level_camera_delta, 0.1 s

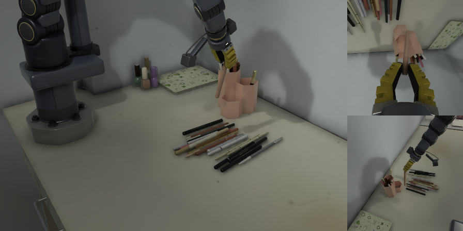R 109 318 869, 26 82 50, -60 -27 75, 9. Camera 501, -2 47 88, 100 4 0

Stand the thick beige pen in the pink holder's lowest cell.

R502499503498494498499
